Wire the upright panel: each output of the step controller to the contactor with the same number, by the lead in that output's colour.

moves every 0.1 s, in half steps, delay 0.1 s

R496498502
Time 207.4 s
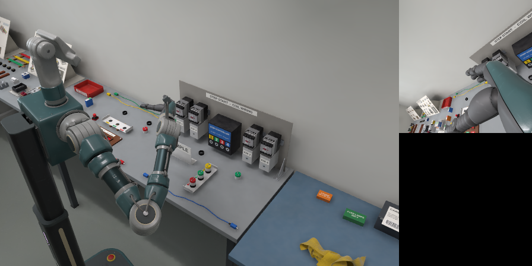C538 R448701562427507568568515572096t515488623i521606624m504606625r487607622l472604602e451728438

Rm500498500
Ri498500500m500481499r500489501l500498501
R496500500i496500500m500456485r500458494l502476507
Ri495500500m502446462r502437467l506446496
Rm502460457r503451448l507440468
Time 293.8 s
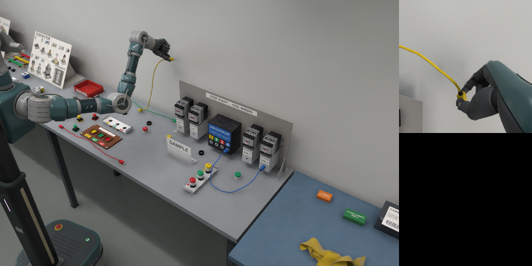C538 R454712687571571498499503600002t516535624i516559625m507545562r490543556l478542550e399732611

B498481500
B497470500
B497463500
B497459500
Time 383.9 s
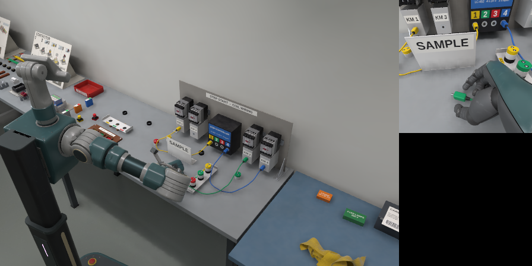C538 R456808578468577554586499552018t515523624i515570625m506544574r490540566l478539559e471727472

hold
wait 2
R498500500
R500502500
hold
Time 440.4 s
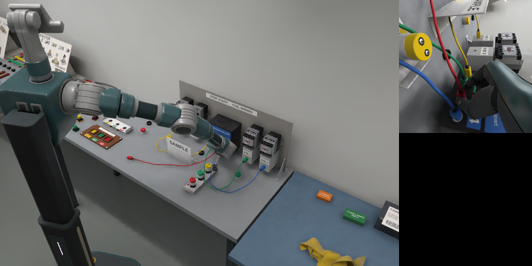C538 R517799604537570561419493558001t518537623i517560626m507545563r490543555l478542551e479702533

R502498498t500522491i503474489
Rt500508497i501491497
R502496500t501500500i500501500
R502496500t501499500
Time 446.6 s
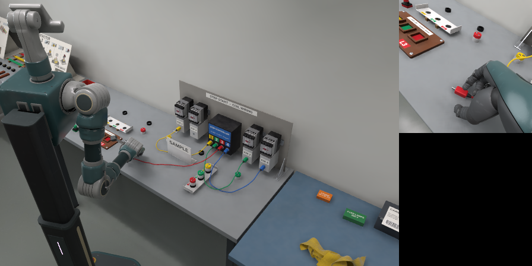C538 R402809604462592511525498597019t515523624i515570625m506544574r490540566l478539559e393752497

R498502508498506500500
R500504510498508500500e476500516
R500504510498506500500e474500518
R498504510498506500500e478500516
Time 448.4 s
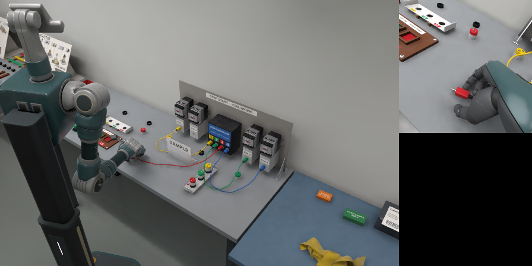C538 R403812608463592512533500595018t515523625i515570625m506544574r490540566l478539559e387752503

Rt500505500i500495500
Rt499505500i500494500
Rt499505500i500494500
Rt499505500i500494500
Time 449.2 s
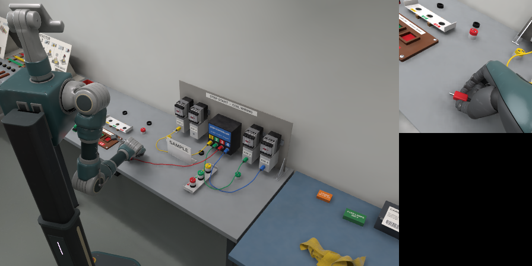C538 R403812608463592512533500595004t516532625i516559626m506544574r490540566l478539559e387752503

Rt503527488i505474487m501500497r500500497l501500497
Rt502522491i503480491
Rt501514495i502486495m500500497r500500497l501500497
Rm500500497r500500497
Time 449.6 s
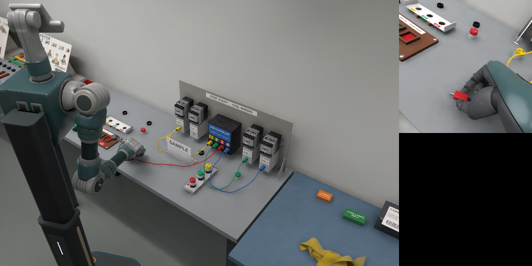C538 R403812608463592512533500595002t516534624i516558625m507544572r490540563l479539557e387752503

Rm500500497l500500498
Rm500500497r500500497l500500498
hold
R500498500m500500497r500501497l500501498
R504486502504498494500e510500492
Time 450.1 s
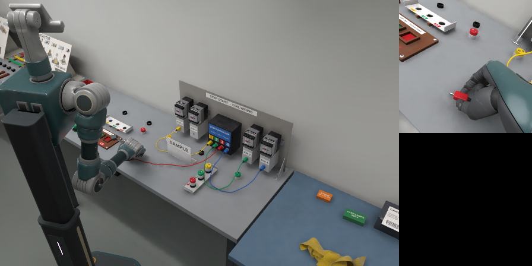C538 R403812608463592512533500595002t516534624i516558625m506544567r491540559l479539554e387752503

R508472502508494490500m500500497r499501498l500501498e522500482
R512464502516496492500e529498470
R514460500524500494500e533494459
R514458498530504497500m500501498r500502499l500501499
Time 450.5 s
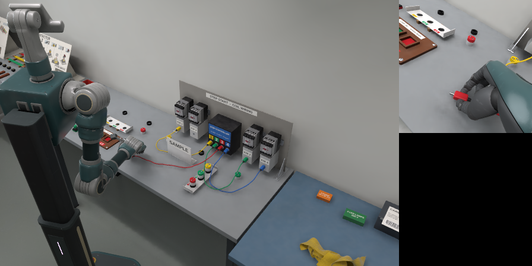C538 R405807608467593518530493595003t516534624i516558625m507544564r490541557l479541551e391752499

R516456498534506499500
R518456500536510499500e507488462
R520456500536514499500t502516495i503484494e503488468
R524456500534516501500t502519493i503481492e519488466
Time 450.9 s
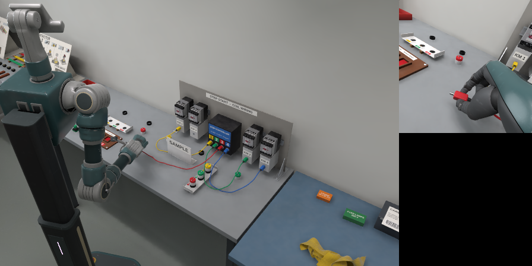C538 R409797609469586541534470589003t516534624i516558625m507545562r490543556l478542551e395749490

R528456500532518503500t502514495i502486494e539488465
R530456499530520505500e543488469
R530456497528522506500t502518494i503483493
R532456497526524508500t501515495i502486495
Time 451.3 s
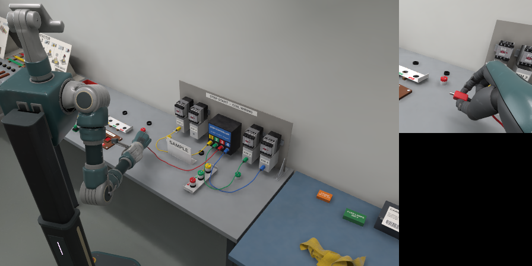C538 R415787610475572564547451574003t516533624i516558625m507545562r490543556l478542551e400747483

R538458497524526510500e564486483
R540460497520528512500e530492491
R538462497518530512500e506498496
R540464497516532514500e498500500
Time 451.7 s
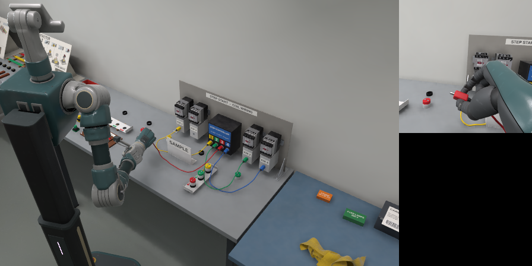C538 R424778610484558580563444554003t516534624i516558625m507545562r490543556l478542551e411744479

R544466497512532514500t501514496e500502504
R546472499510532514500e504504510
R546476503508532514500e494510516
R546478505506534516500e486514522
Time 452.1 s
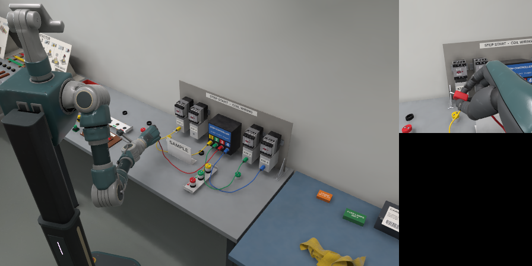C538 R434770610498549587579448531003t516533624i516558625m507545562r490543556l478542551e411745480

R546482507504534516500e492514528
R546486511502532516500e505514534
R546490513500532516500e511516540
R544494513496532518500e515516546
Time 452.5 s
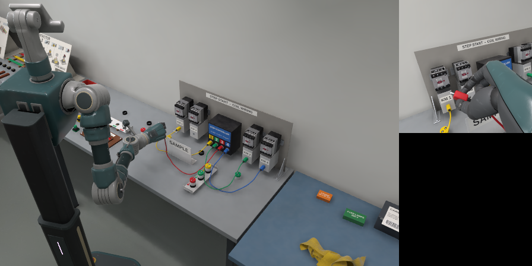C538 R446766611514547587590458508003t516534624i516558625m507545562r490543556l478542551e410747486

R542498515494532518500e517516550
R538500515494532518500t502516494i503484494e519514554
R536504517494530520500t502519493i503481492e521512558
R536508517492530522500t501516495i502484494e523510560
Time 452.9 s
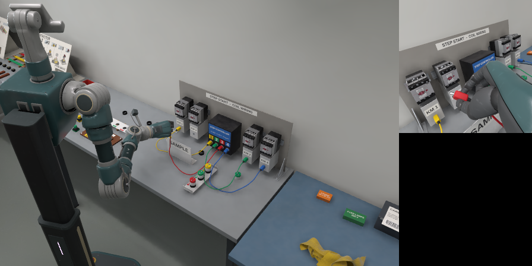C538 R456766615527552581595470487003t516534624i516558625m507545562r490543556l478542551e413751497

R534510517490528522500t501515495i502485494e523508564
R528512516490528522500t501517494i503483493e525506564
R526516516488526522500t501514496i502486495e525504566
R524518516486524522500t502517494i503483493e513502568
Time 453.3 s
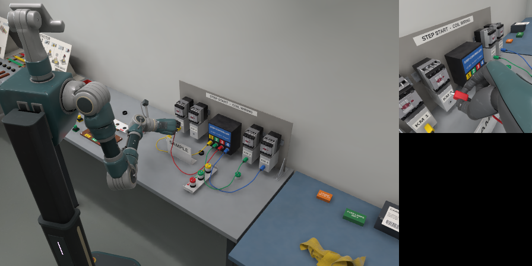C538 R464769618534562570594485468003t516534624i516558625m507545562r490543556l478542551e418753510

R520520516484524524500t502516495i503484494e513498570
R516522514482524524500t502515495i503485495e519492568
R516522514482522524500t502518494i503483494e517490568
R518530516482522524500t501516495i502484494e517488570
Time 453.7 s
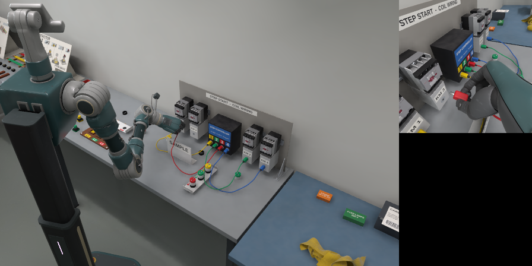C538 R469775622533576556588496453003t516534624i516558625m507545562r490543556l478542551e422752525

R516536518480522522500t502519493i503481492e521484572
R516542520480518516500t501516495i502484494e517480570
R514548520482514512500t502519493i503481492e507480566
R510542516484512508500t502514495i501486494
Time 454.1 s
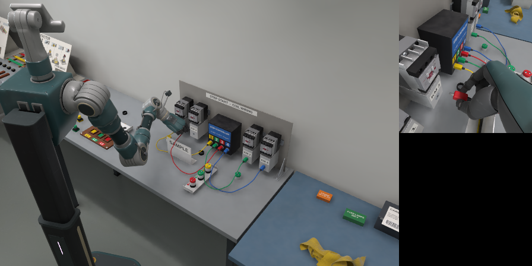C538 R473783625528588540580502440003t516534624i517558626m507545562r490543556l478542551e425749540

R506528510488508506500t502518494i502483493
R502512504494504502500t502517494
Rt502514496i502486495
R496500498500500500500
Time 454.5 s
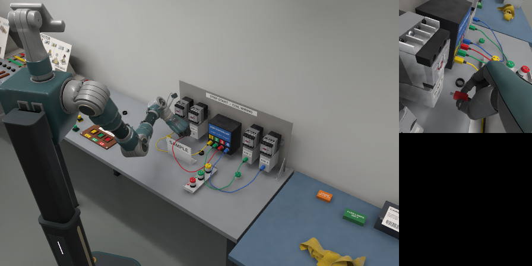C538 R476790628526592530576500435003t516534624i516558625m507545562r490543556l478542551e425746549

hold
R498498498
hold
hold
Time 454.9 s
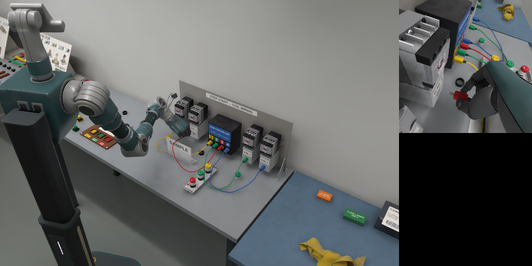C538 R475790628526592529576500435003t516534624i516558625m507545562r490543556l478542551e425746549

hold
R500502500
R502506502
R502508504
R502508504
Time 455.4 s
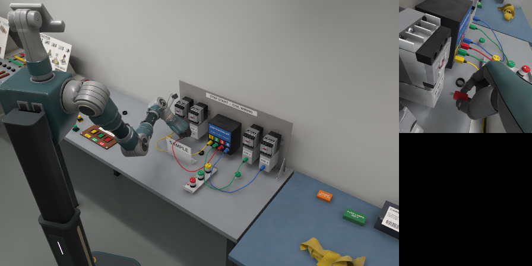C538 R476792628526592529576500435003t516534624i516558625m507545562r490543556l478542551e425746549

R502508502
R502508500
R502508502
R502508502
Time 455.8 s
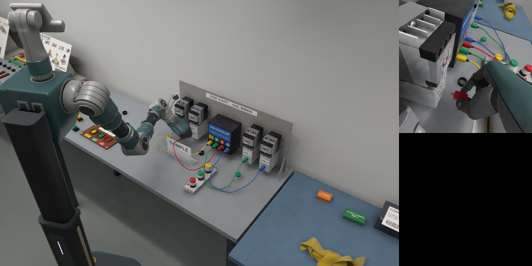C538 R477794629526592529576500435003t516534624i516558625m507545562r490543556l478542551e425745550

R502508502500500502500
R502508502
R502506504
R502506504
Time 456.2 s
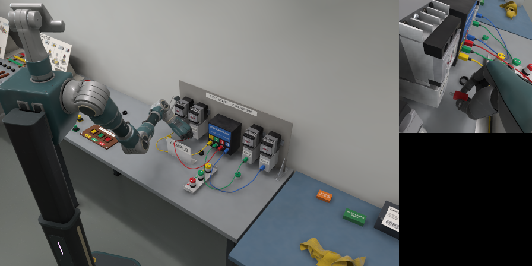C538 R478796630525592529576500435003t516534624i516558625m507545562r490543556l478542551e425745552

R502504504
R504500506
R504500506
R502498504
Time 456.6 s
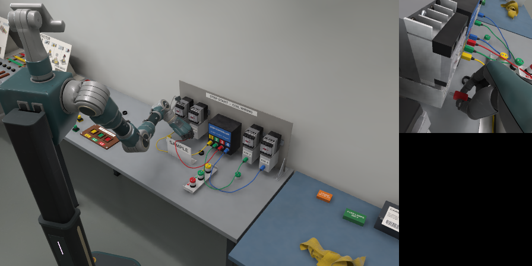C538 R479797631525592529576500435003t516534624i516558625m507545562r490543556l478542551e426744553

R502498504
R502498504
R502498504
R502498502
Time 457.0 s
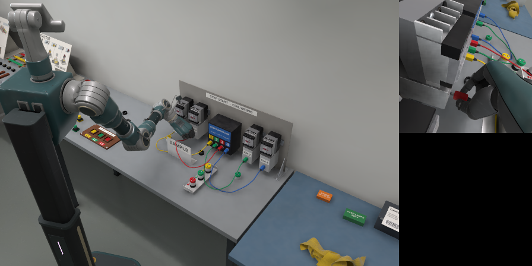C538 R480797633525592529576500435003t516534624i516558625m507545562r490543556l478542551e426743555

R502498504t503516494i502484494
R502498506t504519493i503481492
R502498506t504522492i504478491
R498498498t505526489i505474488
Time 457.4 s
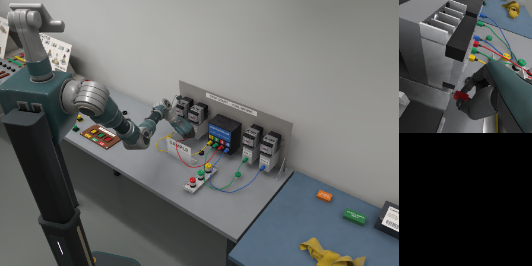C538 R481797633525592529576500435002t516534624i516558625m507545562r490543556l478542551e426742556

hold
hold
hold
Rt504526489
hold
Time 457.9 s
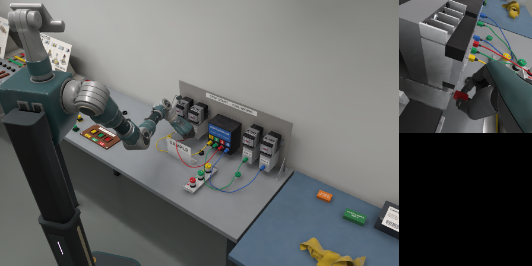C538 R480797633525592529576500435002t516534624i516558625m507545562r490543556l478542551e426743556

R498498500t503521492i504480491r500501499l500501500
R498498502t502514496i502486495m500500499
R498496504t502514495i501485494
R498496508t503517494i501481492m500500501
R500498506t504521492i504479491m500500501l500499500
